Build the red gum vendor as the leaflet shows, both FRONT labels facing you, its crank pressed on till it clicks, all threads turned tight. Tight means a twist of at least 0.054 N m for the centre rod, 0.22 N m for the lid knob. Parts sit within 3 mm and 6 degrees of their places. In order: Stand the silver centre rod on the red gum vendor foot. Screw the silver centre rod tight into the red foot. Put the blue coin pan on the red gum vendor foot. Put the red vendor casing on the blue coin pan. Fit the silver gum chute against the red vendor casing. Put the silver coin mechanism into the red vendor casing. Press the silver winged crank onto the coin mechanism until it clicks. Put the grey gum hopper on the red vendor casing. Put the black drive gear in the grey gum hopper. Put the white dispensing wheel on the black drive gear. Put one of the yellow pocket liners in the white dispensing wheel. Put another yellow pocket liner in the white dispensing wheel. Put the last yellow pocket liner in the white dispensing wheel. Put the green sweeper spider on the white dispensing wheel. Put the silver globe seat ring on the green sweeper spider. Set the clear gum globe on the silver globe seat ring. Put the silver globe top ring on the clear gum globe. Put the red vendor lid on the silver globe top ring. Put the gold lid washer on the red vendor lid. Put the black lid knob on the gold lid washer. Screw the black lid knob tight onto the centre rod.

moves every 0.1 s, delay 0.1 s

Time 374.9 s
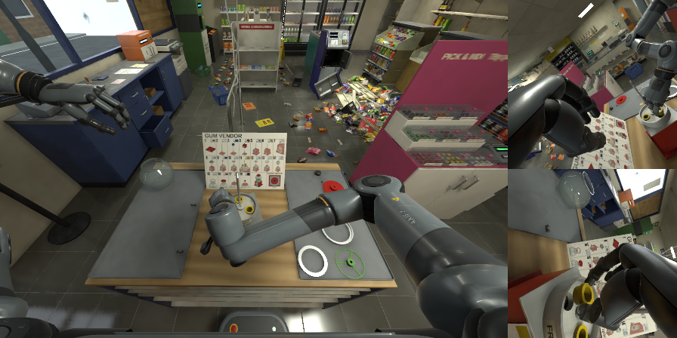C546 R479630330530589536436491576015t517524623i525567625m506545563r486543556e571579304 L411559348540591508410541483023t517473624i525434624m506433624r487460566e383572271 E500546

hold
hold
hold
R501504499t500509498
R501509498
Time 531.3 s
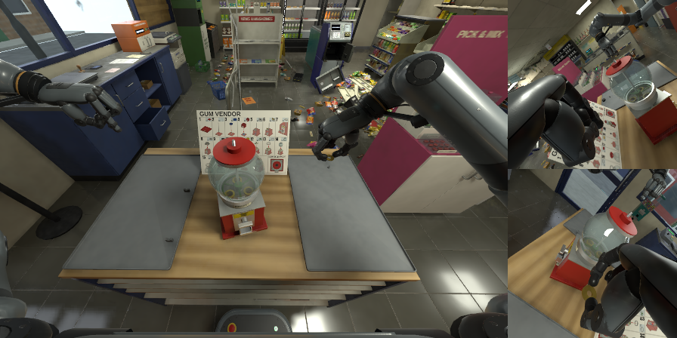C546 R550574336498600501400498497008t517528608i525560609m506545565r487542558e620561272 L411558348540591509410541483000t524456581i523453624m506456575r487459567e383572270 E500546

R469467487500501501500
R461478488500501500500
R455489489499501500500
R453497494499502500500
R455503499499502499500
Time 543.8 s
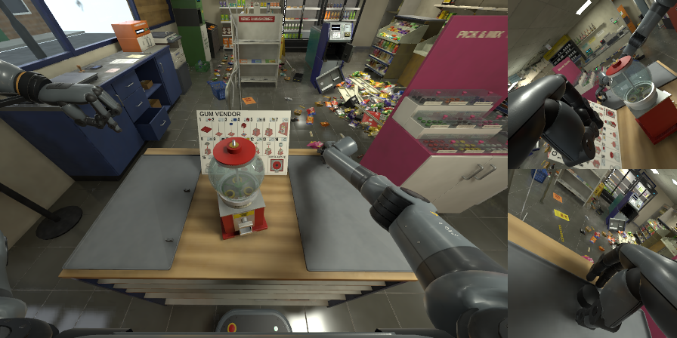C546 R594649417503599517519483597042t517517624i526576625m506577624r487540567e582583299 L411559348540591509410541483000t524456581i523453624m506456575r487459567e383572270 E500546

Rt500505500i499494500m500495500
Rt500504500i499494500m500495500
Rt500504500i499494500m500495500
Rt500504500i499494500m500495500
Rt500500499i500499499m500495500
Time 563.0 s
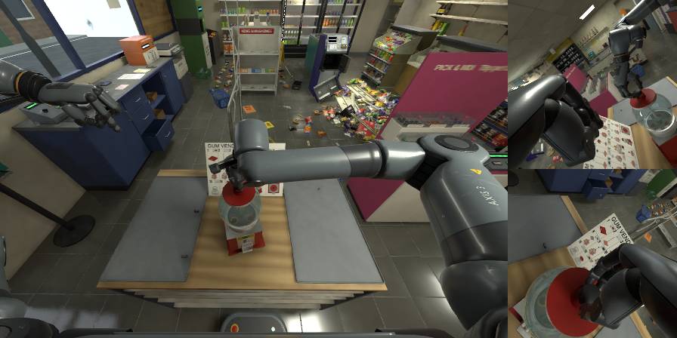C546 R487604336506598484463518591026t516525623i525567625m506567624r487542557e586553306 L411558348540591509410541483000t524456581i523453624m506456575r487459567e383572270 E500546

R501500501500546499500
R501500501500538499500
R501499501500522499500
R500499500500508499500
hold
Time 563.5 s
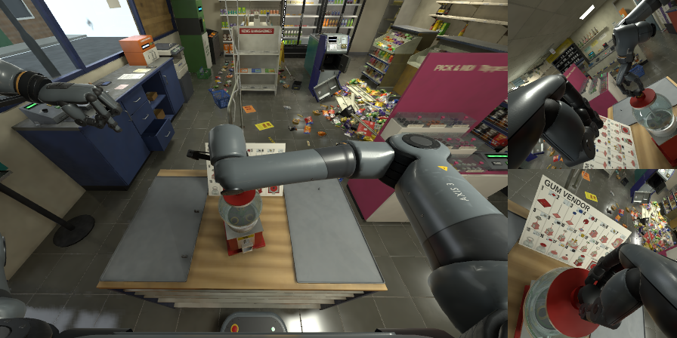C546 R488605337495599484526517595026t516525623i525567625m506567624r487542557e575555310 L411558348540591509410541483000t524456581i523453624m506456575r487459567e383572270 E500546

hold
Rt503514497i499493498m500494498r500501499
Rt501505499i500498499m500498499r500501500
Rt500499500i500501500m500501500r500499500
Rt500499500i500501500m500501500r500499501
Rt500498500i500502500m500502500
Rt500498500i500502500m500502500
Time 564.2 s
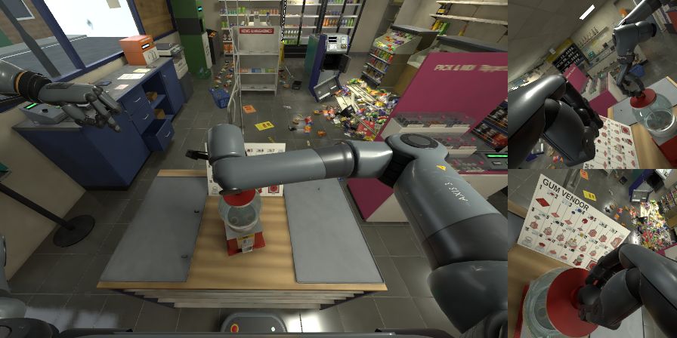C546 R487604336496599483527517595030t516522624i526569625m506569624r487542557e574555310 L411558348540591509410541483000t524456581i523453624m506456575r487459567e383572270 E500546

R500500500t500495500i501506500m500506500r500500501
Rt501495500r500499505
Rt501497500r500499505
Ri500502500m500502500r500499506
R501500500500497500500r500499505
R500500500500485500500
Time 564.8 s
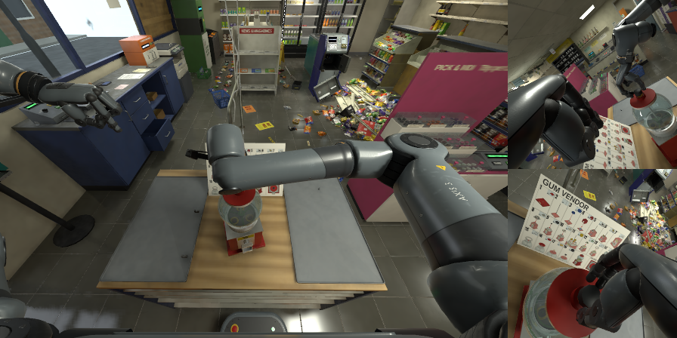C546 R487604337496599483527517595041t517517624i526575625m506575624r487541563e574555310 L411558348540591509410541483000t524456581i523453624m506456575r487459567e383572270 E500546

R499501499499471500500r500500502
R500501499499459500500e522493493
R500500499499451500500
R500500499499450501500
R499500499499450501500
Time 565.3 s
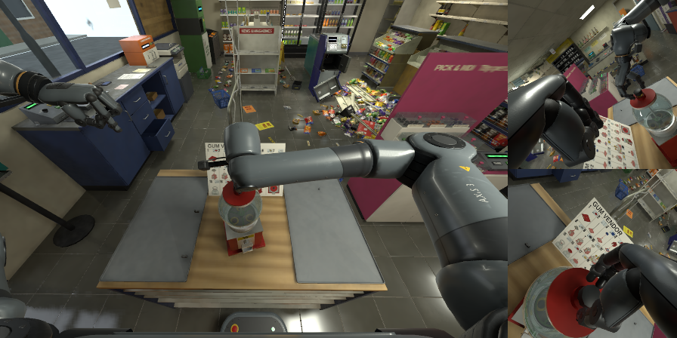C546 R487605336507598483469518593042t517517624i526575625m506575624r487540566e583553307 L411559348540591509410541483000t524456581i523453624m506456575r487459567e383572270 E500546

R499500499499449500500
R500500499499449500500
R500500498499448501500
R500500498499449501500
R500499499499449500500
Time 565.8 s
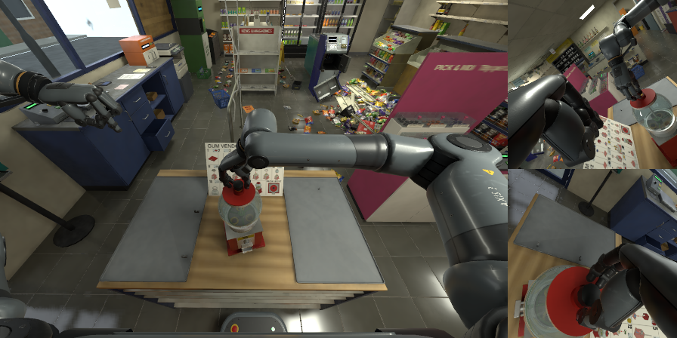C546 R488605336518598495405518527042t517517624i526575625m506575624r487540566e588552305 L411559348540591509410541483000t524456581i523453624m506456575r487459567e383572270 E500546

R500499499499449500500
R500500498499449500500
R501500498499449500500e471501510
R501499499499449499500
R502499499499448499500
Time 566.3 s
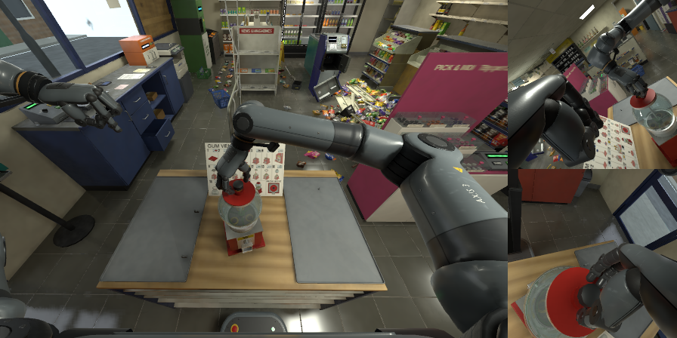C546 R488605336513598512424517437042t517517624i526575625m506575624r487540566e577554309 L411559348540591509410541483000t524456581i523453624m506456575r487459567e383572270 E500546

R502500499499449499500
R502500500500450499500e470496505
R501499500500456499500e477487503
R501499500500465499500t500503500i500497500m500498500e482478503
R501500500500480499500t500505500i500495500m500496500
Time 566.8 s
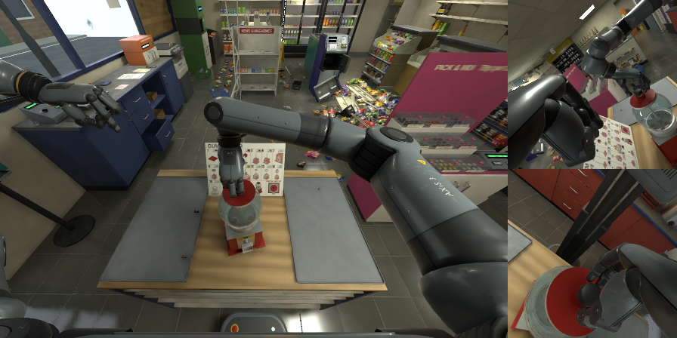C546 R488605336498598517506517402042t517517624i526575625m506575624r487540566e561552312 L411559348540591509410541483000t524456581i523453624m506456575r487459567e383572270 E500546

R501500500500493499500t500505500m500496500
Rt500505500i500495500m500496500
Rt500504500i500495500m500496500
Rt500504500i500495500m500496500
Rt500499500i500500499m500496500
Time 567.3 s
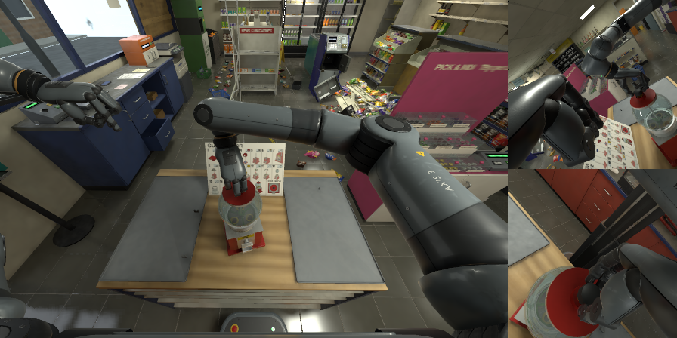C546 R488604336496598517524517405030t517523624i526569625m506570624r487540566e558548313 L411558348540591509410541483000t524456581i523453624m506456575r487459567e383571270 E500546

Rt501503499i500498499m500499500
Rt501511498i500495499m500497499r500500498
Rt502518496i499491499m500495498r500500497
R501500500500502500500t501513497i499493499m500495498
R500500499500515500500t501513497i499492498m500494498r500500497
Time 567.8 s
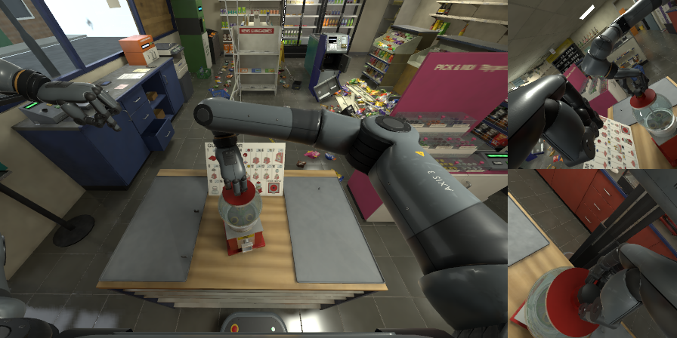C546 R488604336496598517524517405027t517525623i525568625m506568624r487540565e558548313 L411558348540591509410541483000t524456581i523453624m506456575r487459567e383571270 E500546

R499500499500529500500r500500497e513498500
R499500499501541501500t502513497
R499500499501547501500r500500497
R499500500500550501500t502515496e530497495
R499500500500550500500t502517496i499492498m500494498r500501497
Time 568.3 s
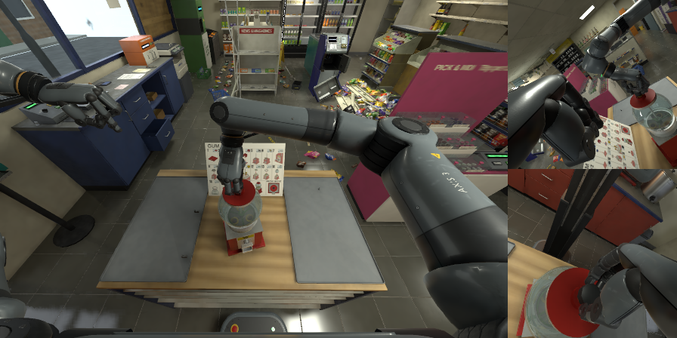C546 R488605336506598517467518407027t516524623i525567624m506568624r487540561e567548312 L411558348540591509410541483000t524456581i523453624m506456575r487459567e383572270 E500546

R499500501501550500500t503518495i499491498m500493497
R499500501501551500500t503519495m500492497r500501498e530490490
R499500501501550500500r500501499
R499500501501551501500m500493498r500501499
R499500502501551501500
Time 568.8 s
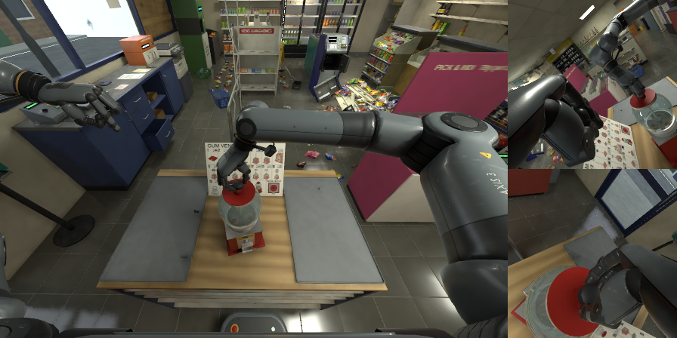C546 R488604336518598504405518474026t516525623i525567625m506567624r487542557e582543308 L411558348540591509410541483000t524456581i523453624m506456575r487459567e383572270 E500546

R500500502501550500500
R500501502501551500500e506489496
R500501502501550500500
R500500502501550500500
R500500502501551500500
